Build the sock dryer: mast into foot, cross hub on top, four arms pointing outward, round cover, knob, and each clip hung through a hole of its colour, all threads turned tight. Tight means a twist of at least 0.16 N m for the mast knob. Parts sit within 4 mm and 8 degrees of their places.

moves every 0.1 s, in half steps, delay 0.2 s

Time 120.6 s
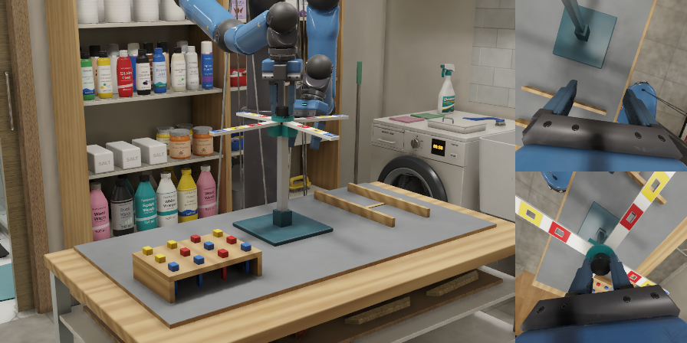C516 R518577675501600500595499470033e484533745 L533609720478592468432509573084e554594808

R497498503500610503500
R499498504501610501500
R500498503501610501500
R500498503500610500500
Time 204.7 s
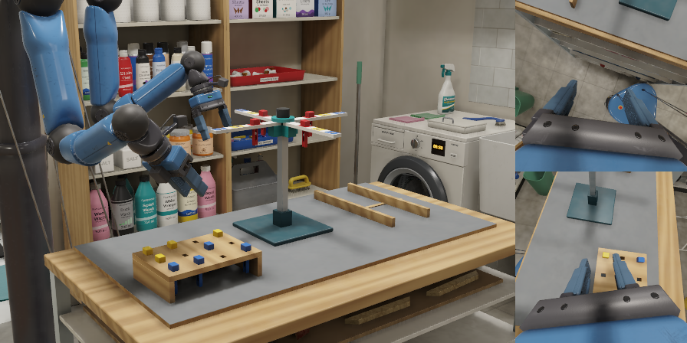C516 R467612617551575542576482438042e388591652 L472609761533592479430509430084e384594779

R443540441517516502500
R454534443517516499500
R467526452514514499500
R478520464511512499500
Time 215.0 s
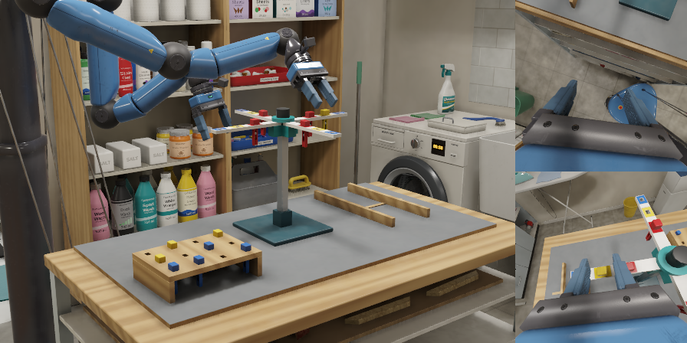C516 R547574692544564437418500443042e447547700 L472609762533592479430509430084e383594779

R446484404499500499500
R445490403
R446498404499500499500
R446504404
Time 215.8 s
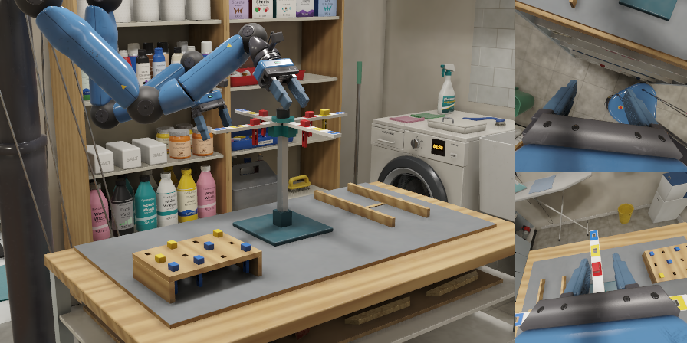C516 R525568653546563437419501442042e430573680 L472609761533592479430509430084e384594779

R444532413
R443536417
R440540420
R439544422497502500500
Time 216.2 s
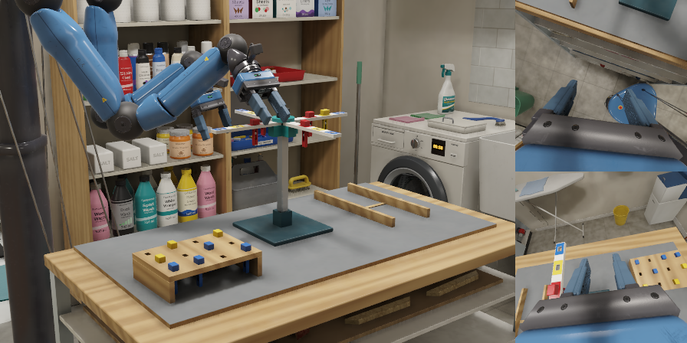C516 R514573635546562437419501442042e419582671 L472609761533592479430509430084e384594779

R437548426
R435552429
R431554433
R430554438
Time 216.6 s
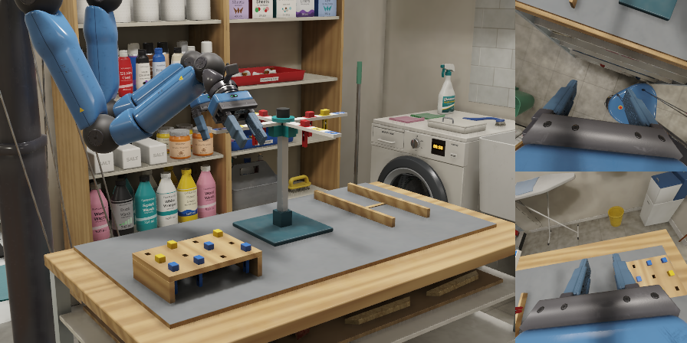C516 R501583618545562436418500442042e405588666 L472609761533592479430509430084e384594779

R430556440499500499500
R428558442499498499500
R427558446496498499500
R426558448
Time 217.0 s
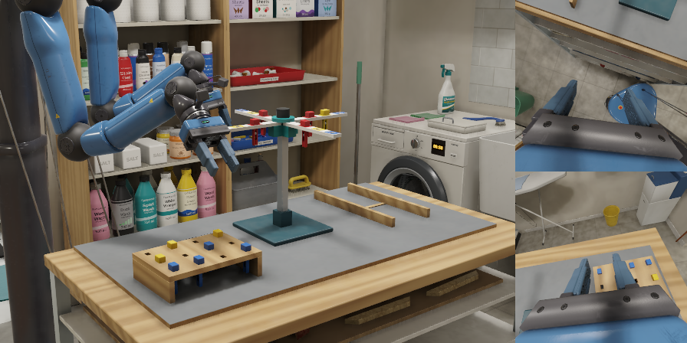C516 R484596601546561436418500442042e389593666 L472609761533592479430509430084e384594779

R425562452499498499500
R428564455497498497500
R437564460496498499500
R446562468
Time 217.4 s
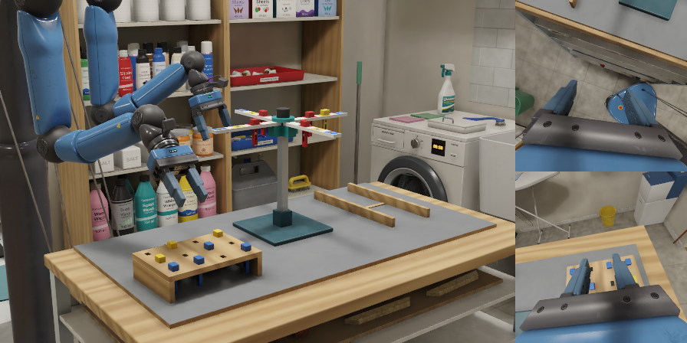C516 R468610590547560436419500441042e375594670 L472609761533592479430509430084e384594779

R460554478499500499500
R475546486499500499500
R487534494
R494522498
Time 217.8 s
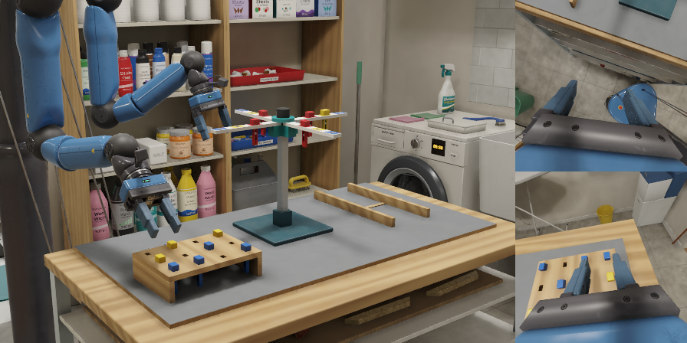C516 R457622583549558435420500440042e369594675 L472609761533592479430509430084e383594779

hold
hold
R500500500
R500500500500498500500
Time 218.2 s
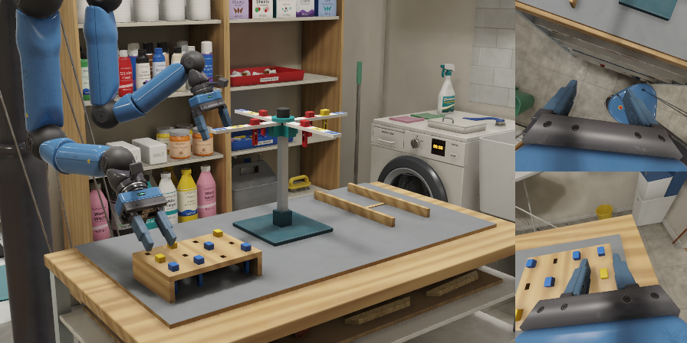C516 R454628582549558435420500440042e368594676 L472609761533592479430509430084e383594779

hold
hold
R500512500
R500526500
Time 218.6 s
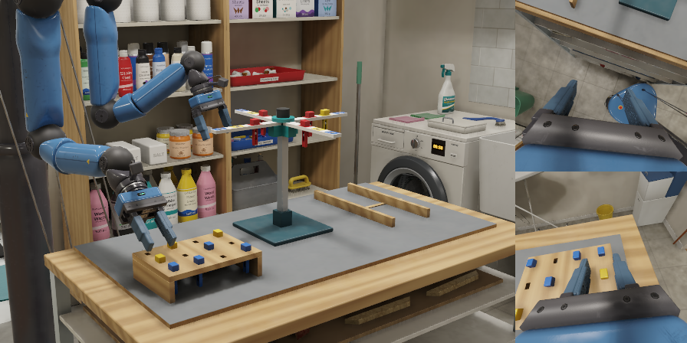C516 R454628582549558435421500439042e368594676 L472609761533592479430509430084e383594779

R500530500
R499526499499500499465
R499516499
R499508501
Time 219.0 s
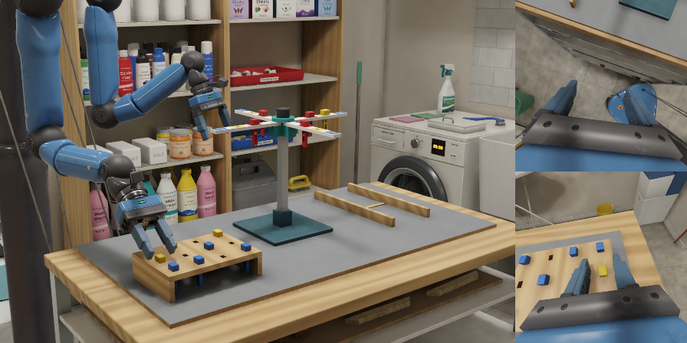C516 R454633582549558435421500439042e368594676 L472609761533592479430509430084e383594779

hold
R500502500
hold
hold
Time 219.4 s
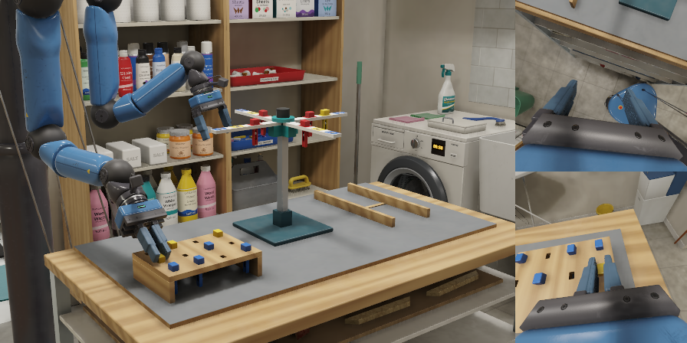C516 R454635582550557435421500439015e368594676 L472609761533592479430509430084e383594779

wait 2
R500488500
R500472500
R500452500
R500438500
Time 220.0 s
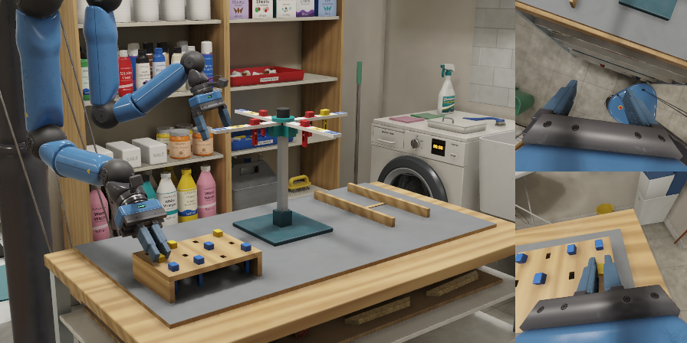C516 R454634582550557435421500439015e368594676 L472609761533592479430509430084e383594779

R500432500
R500432500501500499500
R503436503508506491500
R508440509517512483500
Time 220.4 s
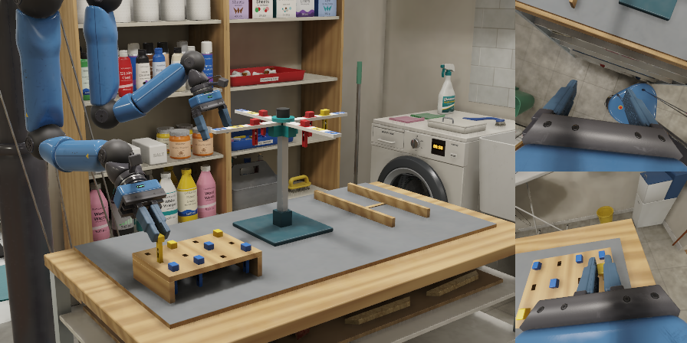C516 R454622582550557435421500439015e368594676 L472609761533592479430509430084e383594779

R514446523532524467500
R521450537548534452500
R527454545556540446500
R528458549560542444500
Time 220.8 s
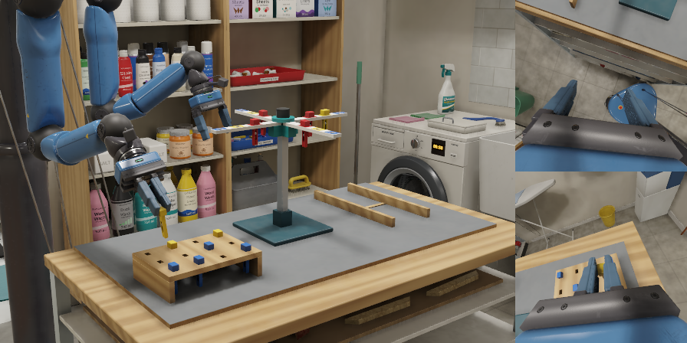C516 R456609584552559438416520449015e370594675 L472609761533592479430509430084e384594779

R527464548563542447500
R527468545565542448500
R528470544568544451500
R528470541569544452500
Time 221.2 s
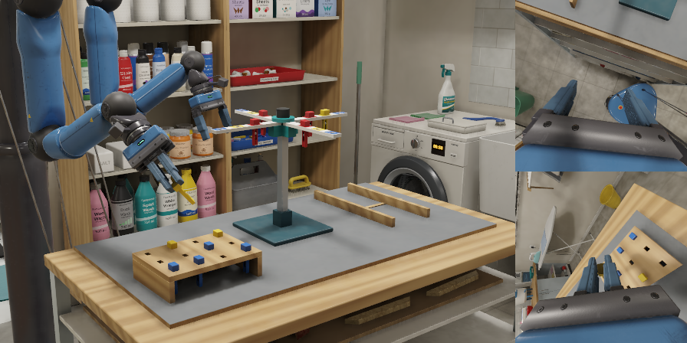C516 R461600595559562448426567495015e371594673 L472609761533592479430509430084e383594779

R526470539571544456500
R524472540574542459500
R524470540574542462500
R524472540574542464500
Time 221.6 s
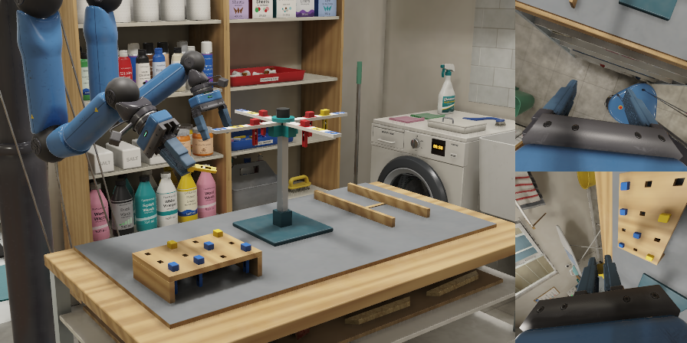C516 R467593604566563459461575554015e374594671 L472609761533592479430509430084e383594779

R524472540577542467500
R523470537579542471500
R523472537582542477500
R522472538582542479500
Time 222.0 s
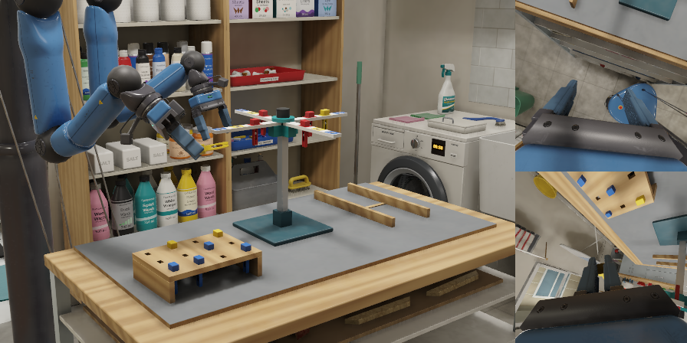C516 R472588612572563472497544590015e377594668 L472609761533592479430509430084e383594779

R522472538583540482500
R522470538584540486500
R519470538586540491500
R521470540585538495500
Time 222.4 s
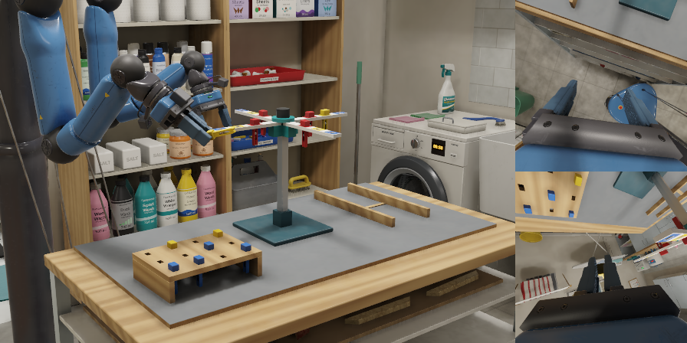C516 R478581621577563489534474591015e382594665 L472609761533592479430509430084e383594779

R522470541586538499500
R521470543587538505500
R520470544587536510500
R520470547586536515500
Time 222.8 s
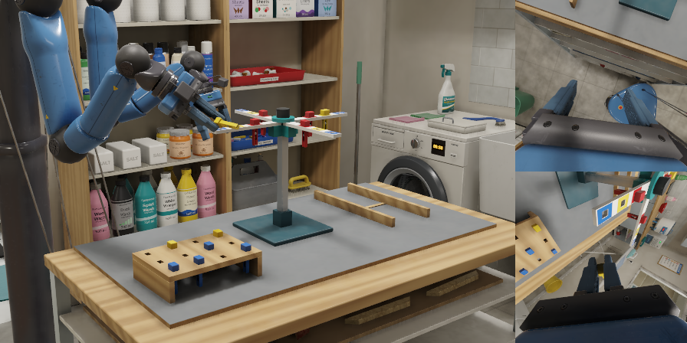C516 R482574630579561506553427544015e388592661 L472609761533592479430509430084e383594779

R521470548585536519500
R520470550584536523500
R520470553584534529500
R522472554580534533500
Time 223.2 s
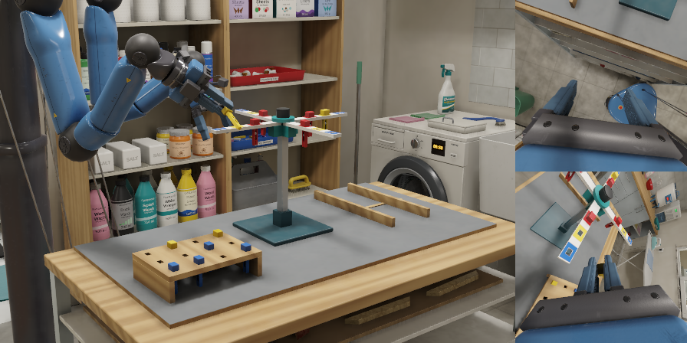C516 R487568640577559524564426477015e395590657 L472609761533592479430509430084e383594779

R520480553573532535500
R517488547566528534500
R511494533547520525500
R504502517528512517500
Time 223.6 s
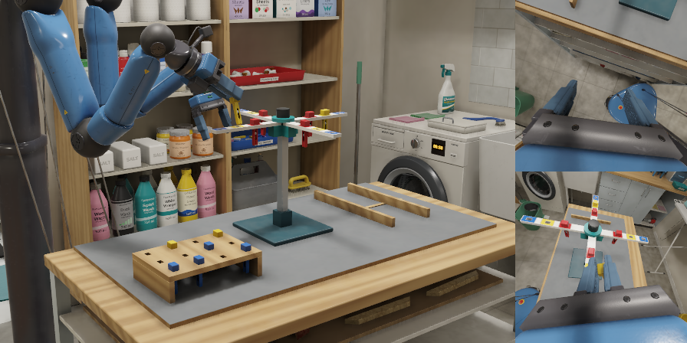C516 R492562652571558540564472428015e403587655 L472609761533592479430509430084e383594779

R500504506513504509500
R499500501
hold
hold
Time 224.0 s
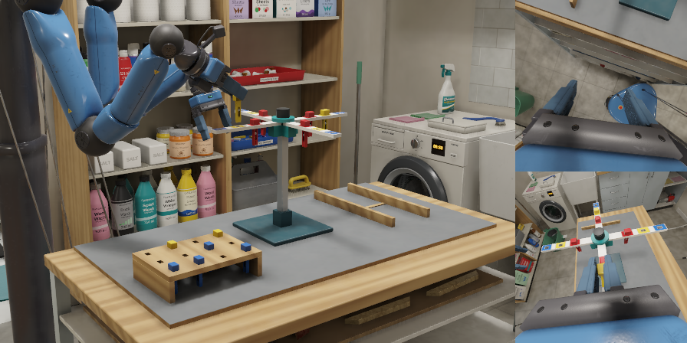C516 R493562656567557548558500419015e405586654 L472609761533592479430509430084e383594779

hold
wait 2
R499506499
R499510499
R499512499
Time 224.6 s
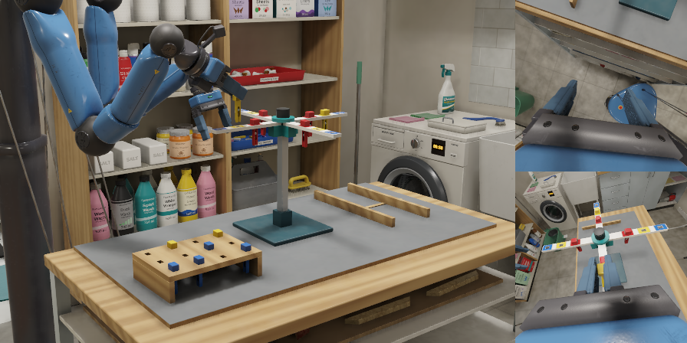C516 R493562656567557548558500419015e405586654 L472609761533592479430509430084e383594779

R499514499500502500500
R500514500
R500512500
R499508501
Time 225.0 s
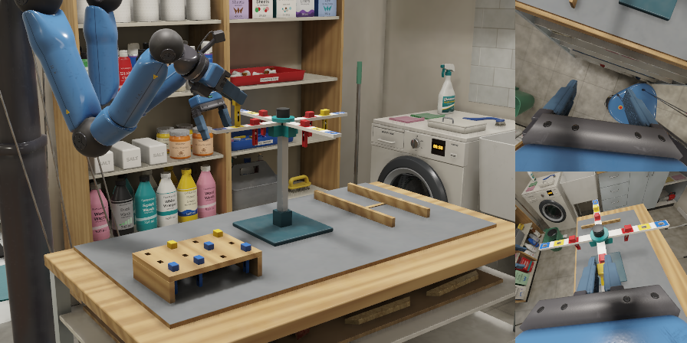C516 R493565656567557547558500418015e404587655 L472609761533592479430509430084e383594779

hold
R500500500
hold
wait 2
R500510500
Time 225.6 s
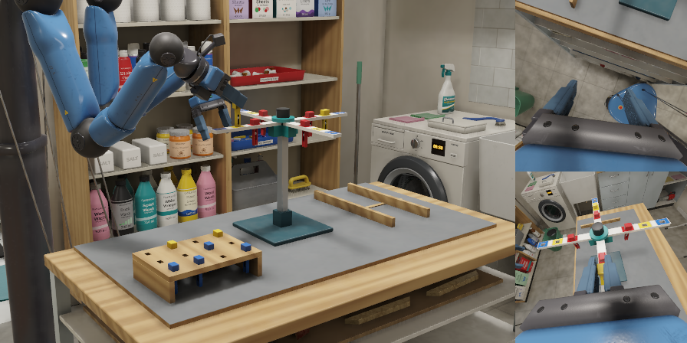C516 R493567656567557547558500418015e402588656 L472609761533592479430509430084e383594779

R500522500
R499536501
R499544501
R500540500
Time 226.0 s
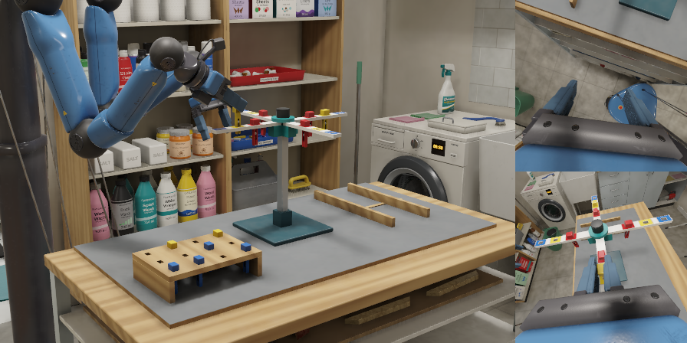C516 R493570656567557547558500418015e401588657 L472609761533592479430509430084e383594779

R500526500500500500527
R500514500
hold
hold
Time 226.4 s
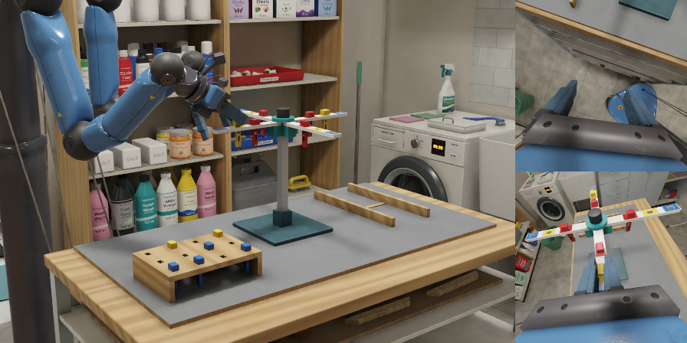C516 R493577656567557547558500418015e396590659 L472609761533592479430509430084e383594779

hold
hold
hold
hold
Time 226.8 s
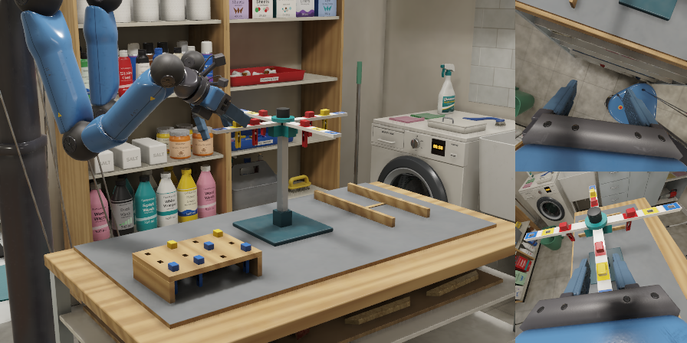C516 R493578656567557547558500418042e396590659 L472609761533592479430509430084e383594779

R500488500
R497476497
R486470485
R474474469
R457482449
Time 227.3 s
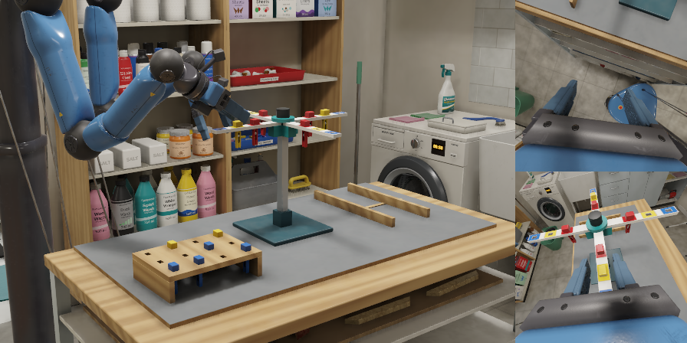C516 R493575656567557547558500418042e397590659 L472609761533592479430509430084e383594779

R442492430
R437512420
R441532421
R449556428500500503500
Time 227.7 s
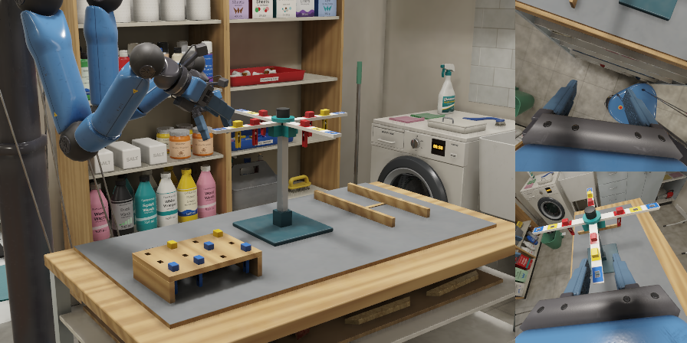C516 R482571643567557547557500418042e396590654 L472609761533592479430509430084e384594779

R458572436497500503500
R467582444496498504500
R470590449496498504500
R470592449496498504500
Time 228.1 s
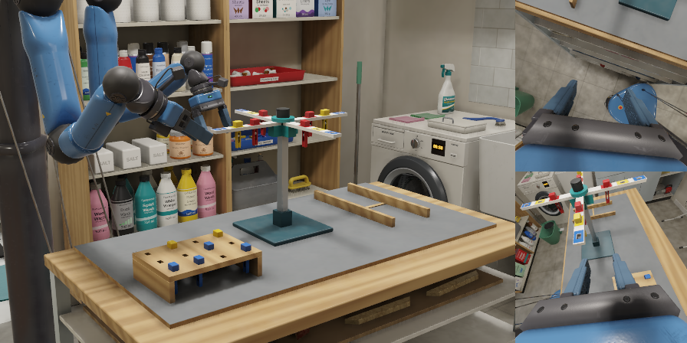C516 R472584628567558547558500418042e389591653 L472609761533592479430509430084e383594779

R470592449496498504500
R471590448496498504500
R470586449496498504500
R469580454496498504500
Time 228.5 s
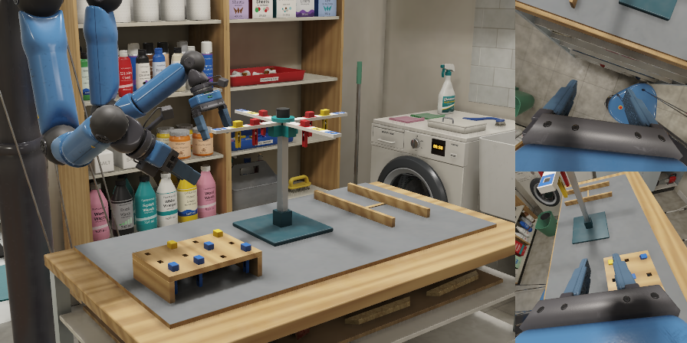C516 R465605617564561547559500420042e385592653 L472609761533592479430509430084e383594779

R474572461496498504500
R481560473
R488548484
R492534491
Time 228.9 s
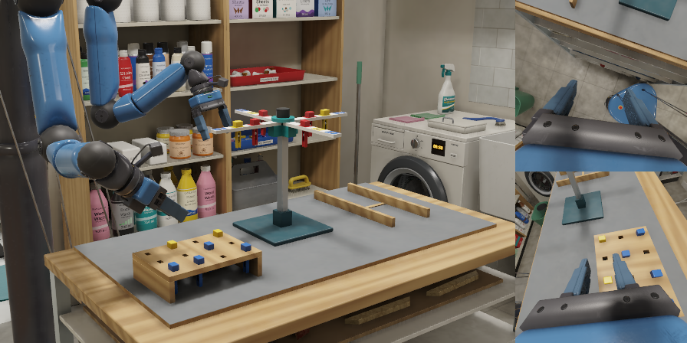C516 R459622607561564547561500421042e385591650 L472609761533592479430509430084e383594779

R498520496499500501500
R500508500
R500502500
hold
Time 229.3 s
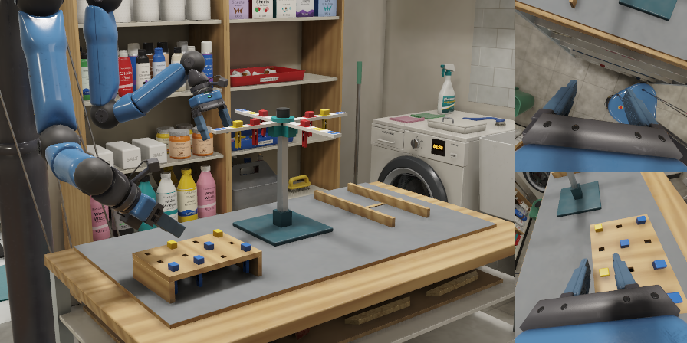C516 R458629605561564547561500421042e385591649 L472609761533592479430509430084e383594779

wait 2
R500512500500502500500
R501524499
R499530499500502500500
R499526499499502501467
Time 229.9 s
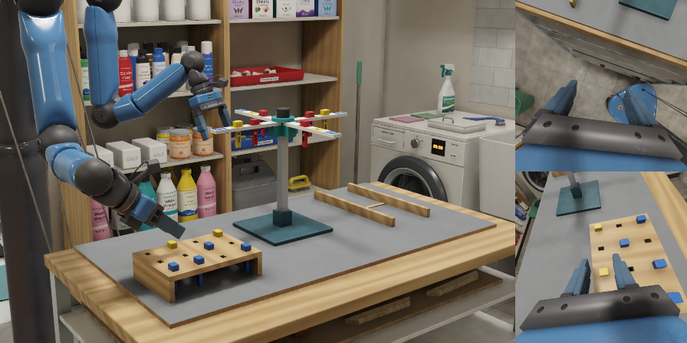C516 R458630605561564546561500420042e385591649 L472609761533592479430509430084e383594779

R500518500
R500508500500500500500
hold
hold
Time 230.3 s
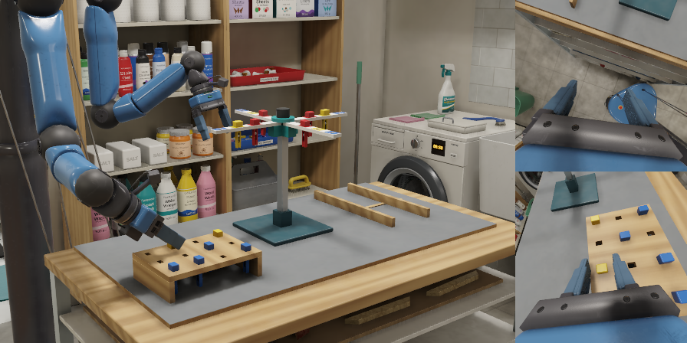C516 R458635605561565545560500420042e385591649 L472609761533592479430509430084e383594779

hold
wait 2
R500488500
R499474501
R499456501
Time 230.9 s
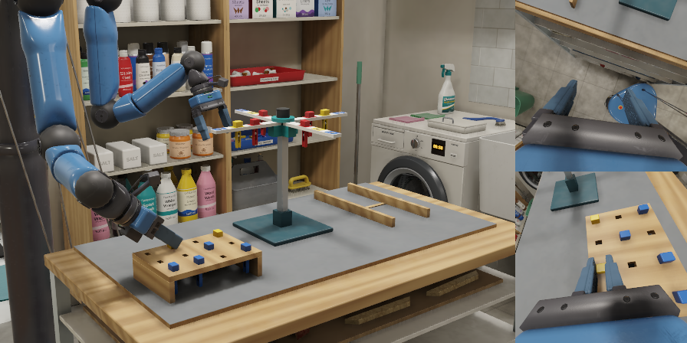C516 R458635605561565546560500420019e385591649 L472609761533592479430509430084e383594779

R500442500
R500436500
R501436501
R502440504
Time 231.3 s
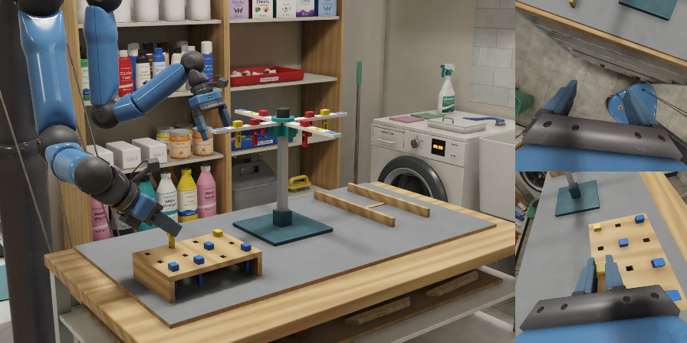C516 R458627605561565545560500420019e384591649 L472609761533592479430509430084e383594779

R502446513
R505454537
R507462562501502499500
R509464583
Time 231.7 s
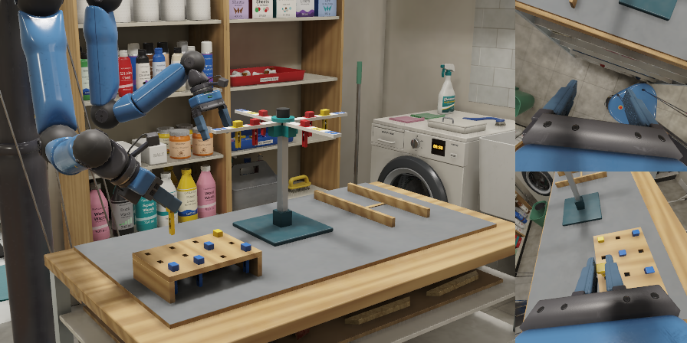C516 R458614606561565545560500420019e385591649 L472609761533592479430509430084e383594779

R511462593500502497500
R513460597
R516460594500500500500
R517456592
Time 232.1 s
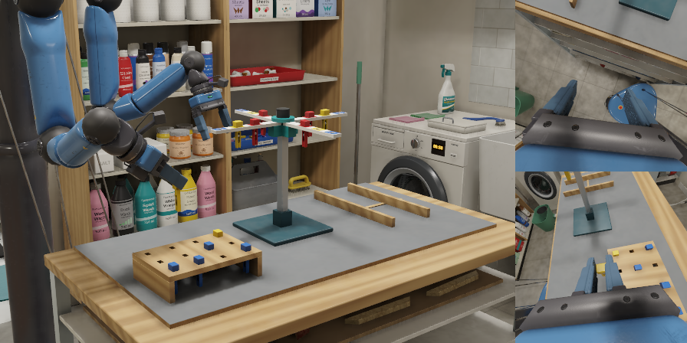C516 R460605623562564544558499419019e381593659 L472609761533592479430509430084e384594779

R518452591
R522450586
R526446585500500500500
R529444582501500501500
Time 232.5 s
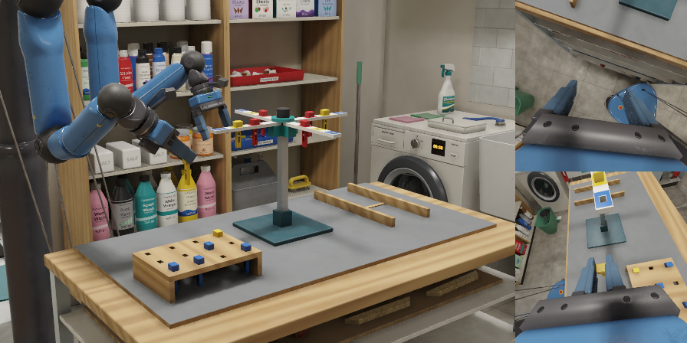C516 R464596643562565543558499419019e377594668 L472609761533592479430509430084e383594779

R532442579501500501500
R537440576
R543438575501498501500
R547442574
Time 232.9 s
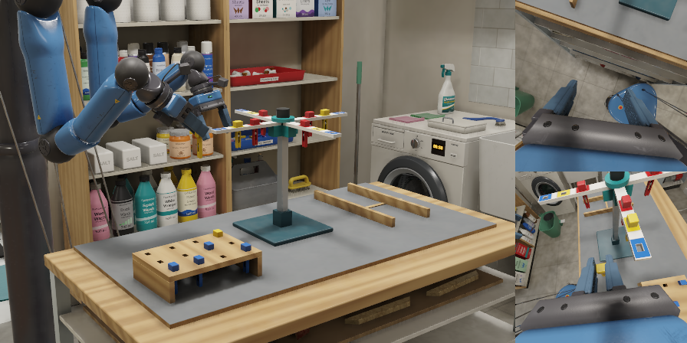C516 R469585660562565543558499418019e379594668 L472609761533592479430509430084e383594779

R550444571
R552446570
R557450572
R560456574
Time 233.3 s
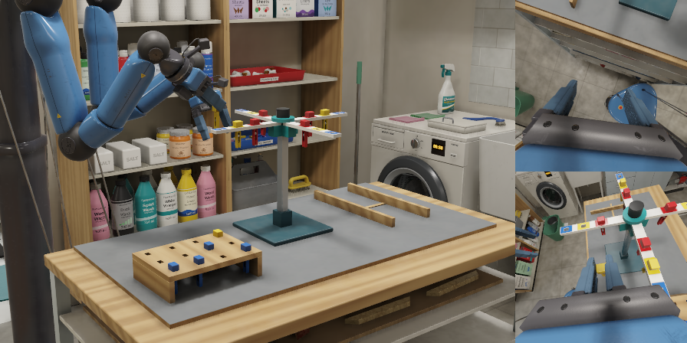C516 R479572676561566544558500419019e394592666 L472609761533592479430509430084e383594779

R560464574501502499500
R557478569501502496500
R549494559
R532508539
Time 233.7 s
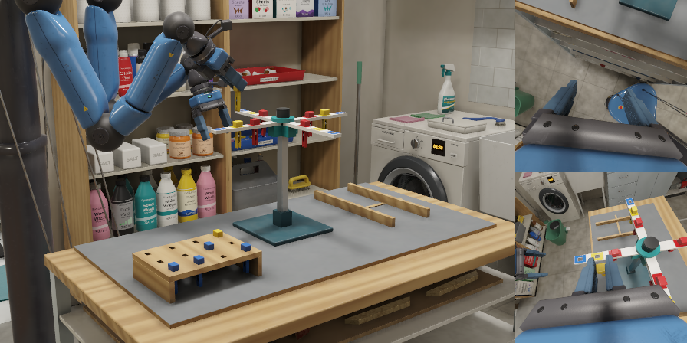C516 R494561694561566544558500419019e410586670 L472609761533592479430509430084e383594779

R517516517
R504514504
hold
hold
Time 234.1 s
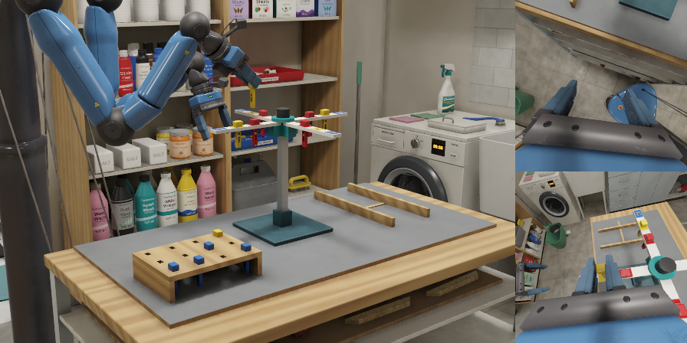C516 R501562703562565544558500418019e413585675 L472609762533592479430509430084e383594779

hold
hold
hold
hold
